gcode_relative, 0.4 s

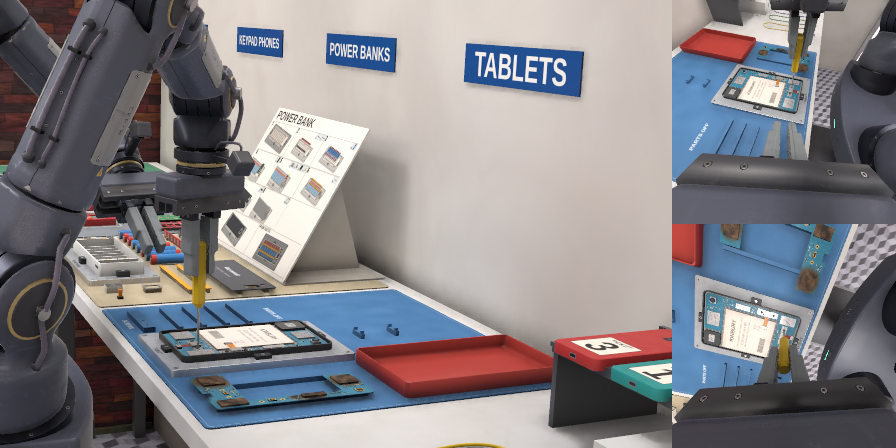R 329 5 980, 0 1 -100, -93 -37 0, 15. L 315 187 973, 15 -77 -63, -98 -18 -1, 9. Base. Camera -86 -1355 1301, 40 90 -18, 92 -40 4

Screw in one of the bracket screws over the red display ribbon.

T1 G91 G1 X-0.1 Y-1.2 Z-0.1 A0.1 B0.2 C-51.2 S0.0
T2 G91 G1 X0.0 Y0.0 Z0.0 A0.0 B0.0 C0.0 S9.6
